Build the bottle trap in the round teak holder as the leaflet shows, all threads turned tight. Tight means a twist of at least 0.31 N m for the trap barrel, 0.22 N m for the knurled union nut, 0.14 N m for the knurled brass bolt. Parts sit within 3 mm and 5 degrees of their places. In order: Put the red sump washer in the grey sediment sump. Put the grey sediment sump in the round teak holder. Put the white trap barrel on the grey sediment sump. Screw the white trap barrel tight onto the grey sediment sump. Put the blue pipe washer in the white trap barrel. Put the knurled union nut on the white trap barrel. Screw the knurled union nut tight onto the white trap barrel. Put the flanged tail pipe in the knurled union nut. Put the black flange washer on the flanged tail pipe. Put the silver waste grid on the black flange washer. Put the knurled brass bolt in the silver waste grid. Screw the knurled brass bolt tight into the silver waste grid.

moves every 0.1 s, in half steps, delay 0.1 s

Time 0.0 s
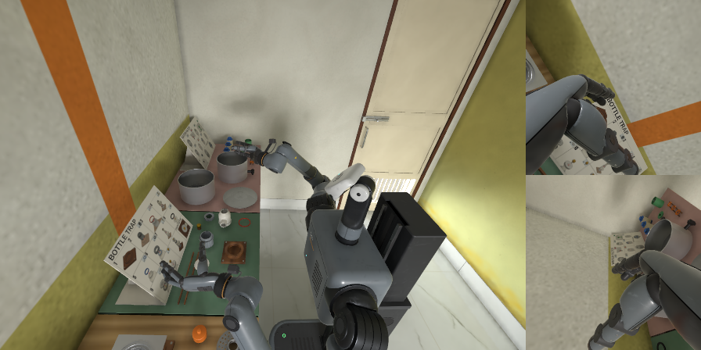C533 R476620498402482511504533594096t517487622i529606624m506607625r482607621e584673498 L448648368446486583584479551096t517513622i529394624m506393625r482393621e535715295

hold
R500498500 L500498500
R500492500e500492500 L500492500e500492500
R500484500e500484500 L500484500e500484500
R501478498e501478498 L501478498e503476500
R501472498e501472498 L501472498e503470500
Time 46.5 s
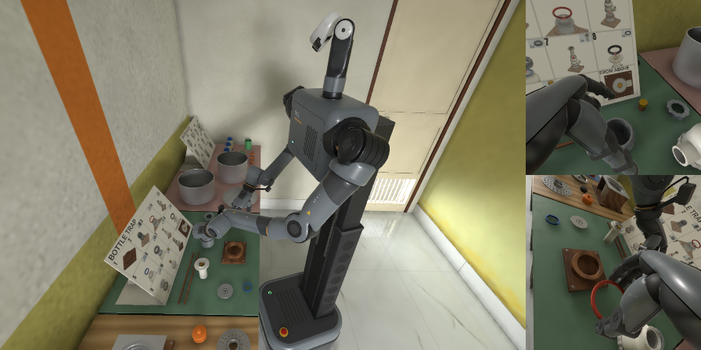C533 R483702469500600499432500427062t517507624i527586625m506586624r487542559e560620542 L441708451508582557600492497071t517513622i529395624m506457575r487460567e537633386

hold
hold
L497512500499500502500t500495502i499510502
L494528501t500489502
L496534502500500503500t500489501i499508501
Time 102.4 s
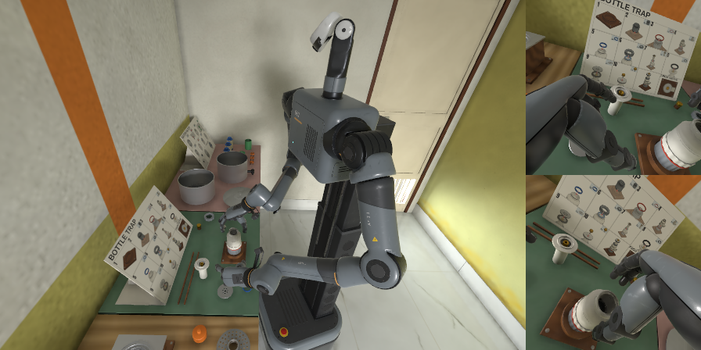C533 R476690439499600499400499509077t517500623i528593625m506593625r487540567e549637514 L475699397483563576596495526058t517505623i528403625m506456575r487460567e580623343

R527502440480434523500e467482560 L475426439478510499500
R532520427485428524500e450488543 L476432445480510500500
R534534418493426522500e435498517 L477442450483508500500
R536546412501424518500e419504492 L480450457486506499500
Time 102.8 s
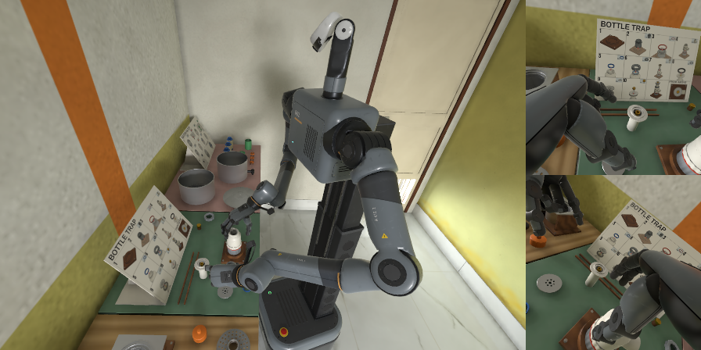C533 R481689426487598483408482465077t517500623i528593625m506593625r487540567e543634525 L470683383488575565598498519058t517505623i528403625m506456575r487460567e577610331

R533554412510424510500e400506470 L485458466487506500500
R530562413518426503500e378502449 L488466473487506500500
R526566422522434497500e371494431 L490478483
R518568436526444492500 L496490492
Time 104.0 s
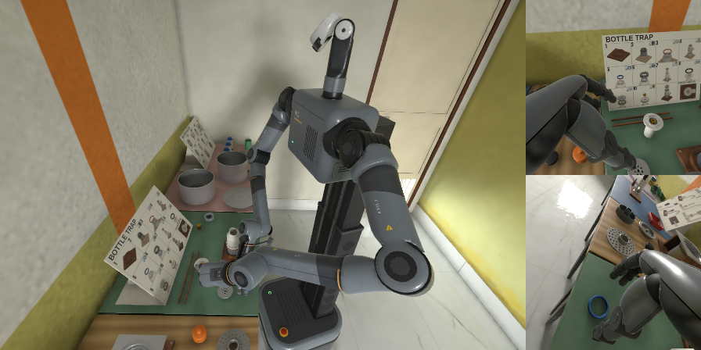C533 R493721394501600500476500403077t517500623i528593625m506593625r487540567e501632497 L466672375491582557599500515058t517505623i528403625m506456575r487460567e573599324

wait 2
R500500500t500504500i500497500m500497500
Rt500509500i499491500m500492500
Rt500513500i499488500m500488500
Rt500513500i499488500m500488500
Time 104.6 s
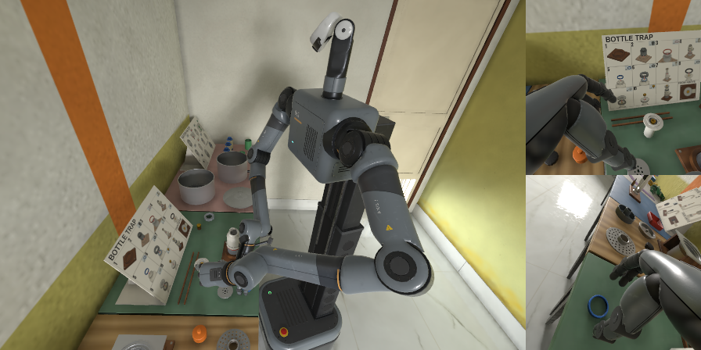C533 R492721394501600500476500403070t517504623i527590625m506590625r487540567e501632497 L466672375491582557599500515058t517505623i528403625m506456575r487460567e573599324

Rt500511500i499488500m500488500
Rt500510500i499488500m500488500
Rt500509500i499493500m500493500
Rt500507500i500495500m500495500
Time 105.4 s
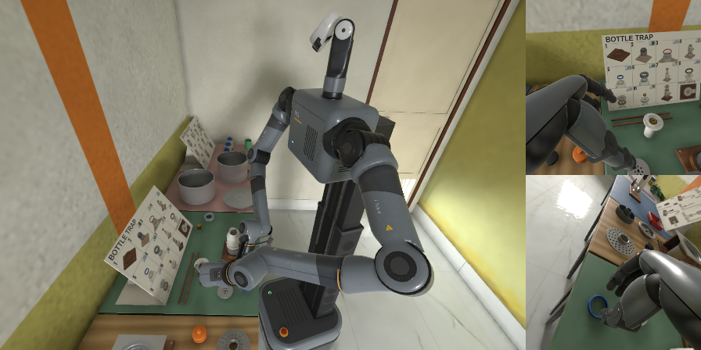C533 R492721394501600500476500403030t517523623i526569625m506570625r487540567e501632497 L466672375491582557599500515058t517505623i528403625m506456575r487460567e573599324

Rt500504500i500498500m500498500
Rt501508499i500496500m500496499r500500498
Rt500500501i500501500m500501500r500499500
Rt500498500m500501500
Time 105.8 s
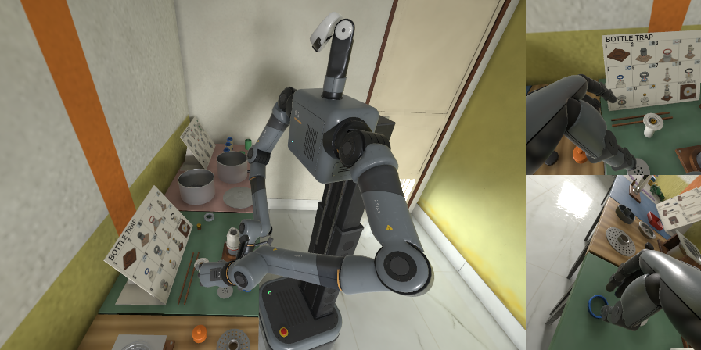C533 R492721394501600500476500403020t517529623i525565624m506566624r487541565e501632497 L466672375491582557599500515058t517505623i528403625m506456575r487460567e573599324

hold
Rt500498500
R502504501
R503508500502498501500
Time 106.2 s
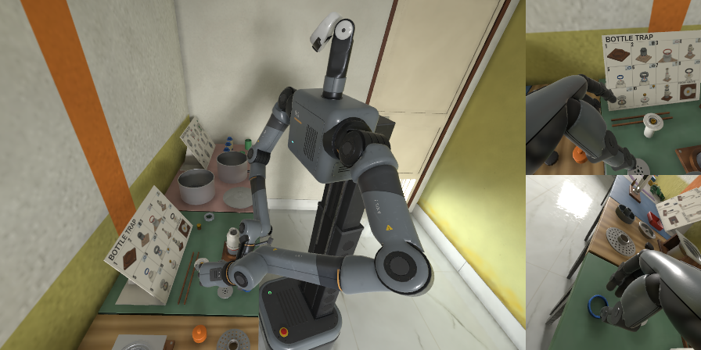C533 R492721394501600500476500403026t517526623i525568625m506568624r487540566e501632497 L466672375491582557599500515058t517505623i528403625m506456575r487460567e573599324

R504510498
R504510498499498502500
R503510500
R502510501
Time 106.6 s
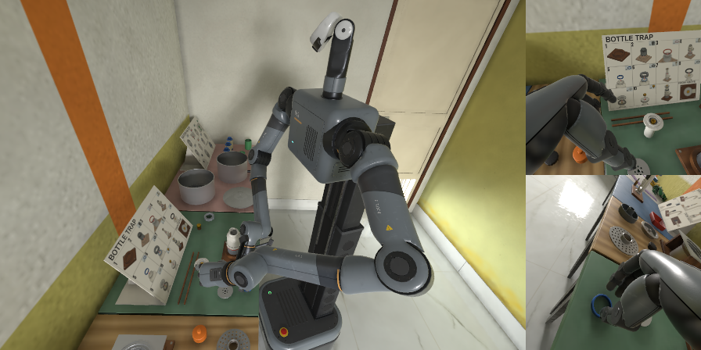C533 R493724394500600500477500403027t517525624i525569625m506568624r487540566e502633496 L466672374491582557599500515058t517505623i528403625m506456575r487460567e573599324

R500510500
R500510500
R500510500
R503510500
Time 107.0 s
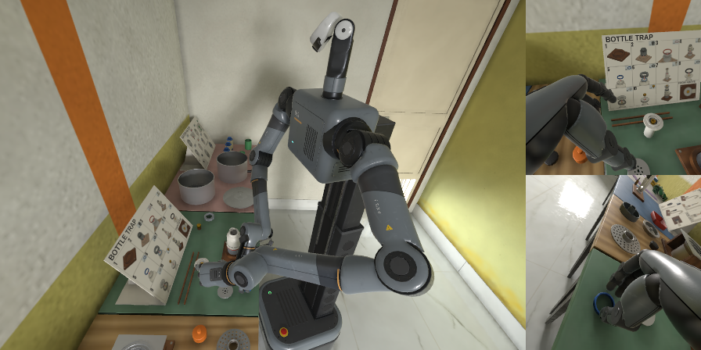C533 R493726394500600500477500403027t517525624i525569625m506568624r487540566e504633495 L466672375491582557599500515058t517505623i528403625m506456575r487460567e573599324

R502510501
R500510500
R499510502
R499500502
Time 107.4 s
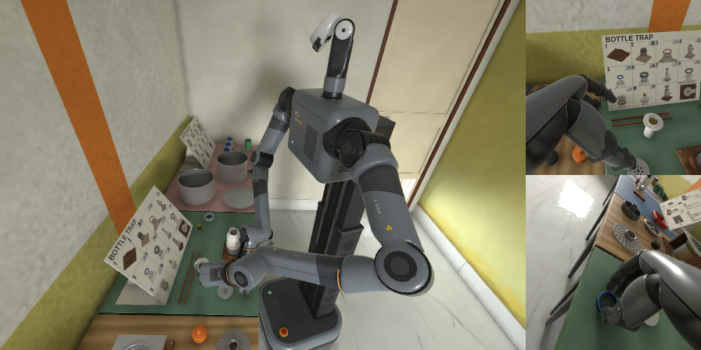C533 R493728394500600500477500403027t517525624i525569625m506568624r487540566e505634494 L466672375491582557599500515058t517505623i528403625m506456575r487460567e573599324

hold
hold
R500500500
hold
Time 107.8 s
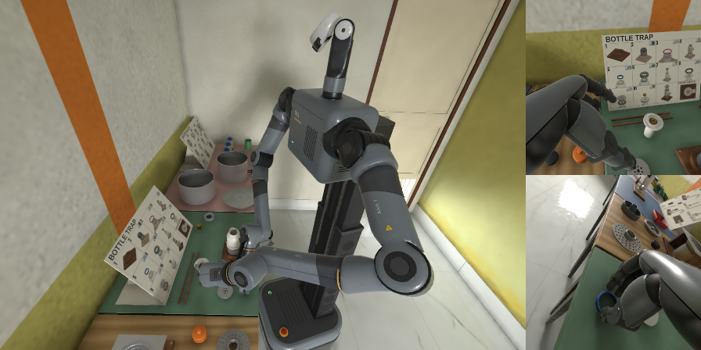C533 R493727394500600500477500403027t517525624i525569625m506568624r487540566e505634494 L466672374491582557599500515058t517505623i528403625m506456575r487460567e573599324

hold
hold
R499504502
R499508502
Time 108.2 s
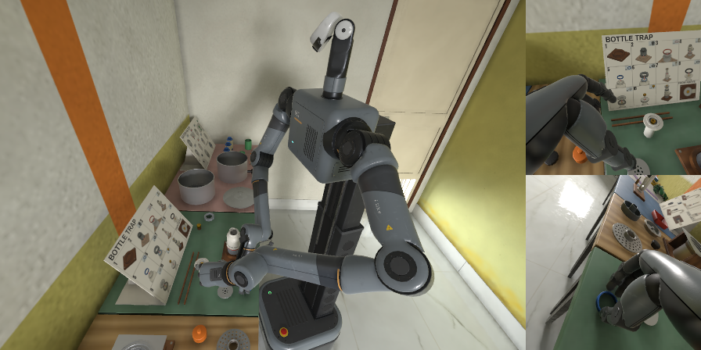C533 R493727394500600500477500403027t517525624i525569625m506568624r487540566e505634494 L466672375491582557599500515058t517505623i528403625m506456575r487460567e573599324

R500500500
hold
hold
hold
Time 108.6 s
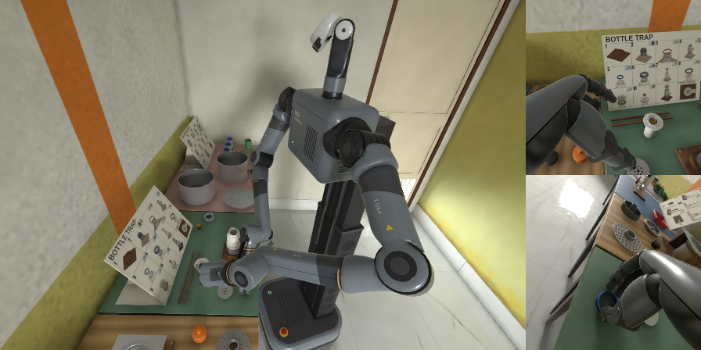C533 R493728394500600500477500403026t517525623i525569625m506568624r487540566e505634494 L466672375491582557599500515058t517505623i528403625m506456575r487460567e573599324

hold
hold
Rt500501500i500499500m500499500
R499500502t500507500i499493500m500493500
Rt500503500i500496500m500498500
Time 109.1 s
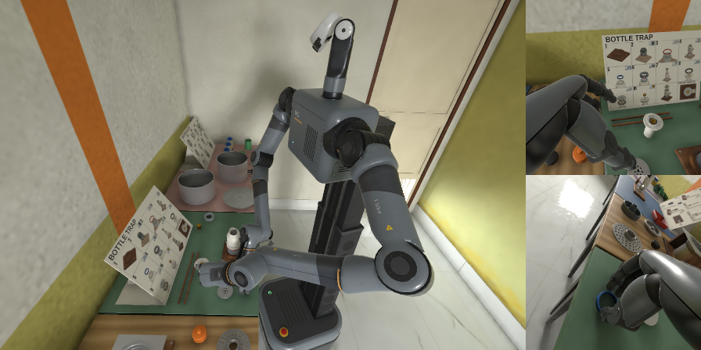C533 R493727394500600500477500403026t517526623i525568625m506568624r487540566e505634494 L466672375491582557599500515058t517505623i528403625m506456575r487460567e573599324

Rt500505499i500499499m500499499r500501499
R500502500t501507498i500500499m500498498r500500497
Rt501509497i500498499m500496498
Rr500500497
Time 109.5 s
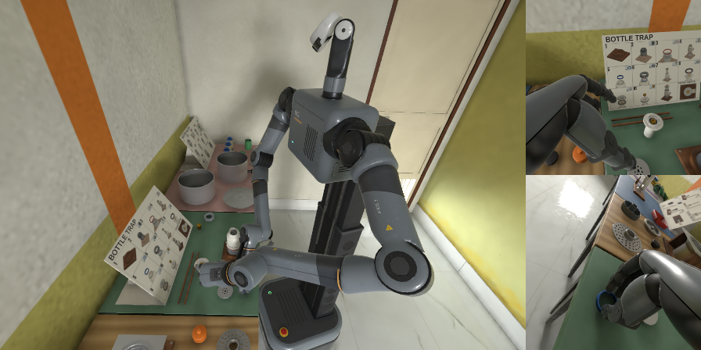C533 R493727394500600500477500403020t517529623i525565624m506567624r487540564e505634494 L466672375491582557599500515058t517505623i528403625m506456575r487460567e573599324

R500502500r500500497
Rr500500497
Rr500500497
Rt501508498r500500497
R500502500
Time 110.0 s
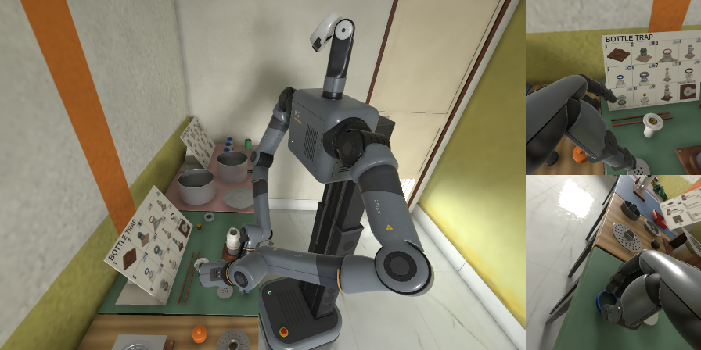C533 R493728394500600500477500403020t517529623i525565624m506567624r487540560e505634494 L466672375491582557599500515058t517505623i528403625m506456575r487460567e573599324

hold
Rr500501499
hold
Rt501509498r500501499
Rt501513497i500496499m500493498r500501499
Rr500501499
Rr500501499
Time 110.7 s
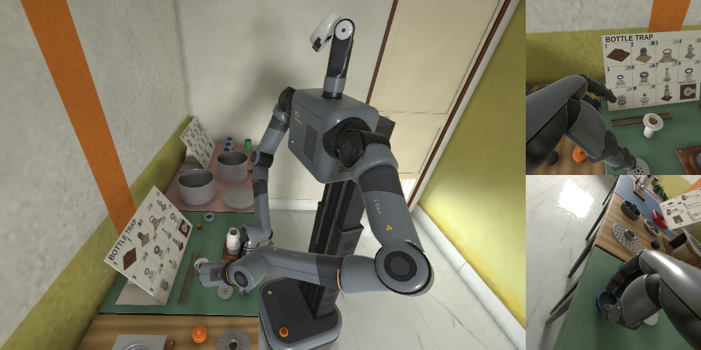C533 R493728394500600500477500403020t517530623i525565624m506567624r487541557e505634494 L466672375491582557599500515058t517505623i528403625m506456575r487460567e573599324

Rt502513496r500501499
hold
hold
R500494500
R500488500
